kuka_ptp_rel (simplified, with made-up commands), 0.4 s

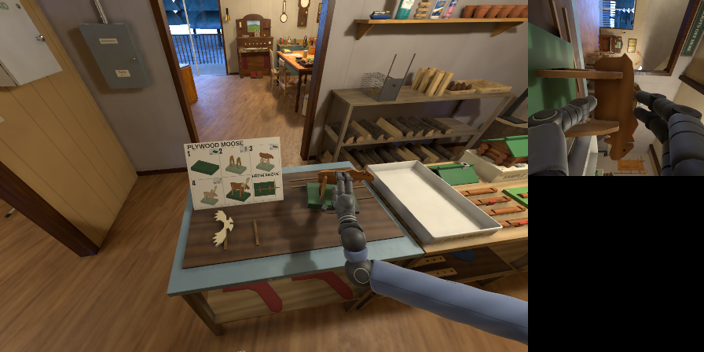R joints 38 50 -84 126 71 -38 21, 765 -206 151, 100 6 2, -2 -2 100, 63, tips 0 -44 177, 15 41 178, -15 42 178. Torso joints 725. Base. Head 9 41. Camera 138 7 699, 75 12 -66, 16 -99 0

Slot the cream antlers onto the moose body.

PTP_REL {A1 -4.72, A2 0.16, A3 3.53, A4 2.95, A5 0.56, A6 1.47, A7 -3.81}
GRIP(62.8)
SET_torso({t1 0.8})
